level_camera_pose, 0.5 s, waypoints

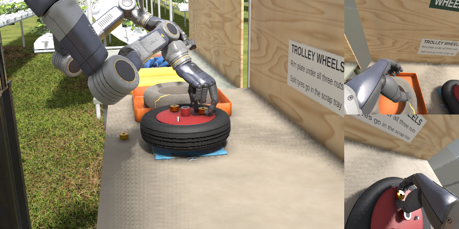R 77 350 1202, 1 100 1, 82 0 -57, 21, tips 13 28 124, 25 64 125, 6 64 125, -10 42 56, -22 41 51. L -1 216 1574, 30 73 -61, -93 6 -37, 65, tips 15 -7 124, 21 -87 125, 4 -87 126, -13 -87 122, -28 -89 109. Base. Camera 457, -1 29 96, 100 3 0
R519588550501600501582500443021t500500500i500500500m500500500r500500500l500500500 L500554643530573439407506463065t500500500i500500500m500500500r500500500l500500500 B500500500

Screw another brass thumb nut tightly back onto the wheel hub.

R519587550500600500597500523038t501492500i500508500m500509500r500499506l501499505 Li500499500m500499500
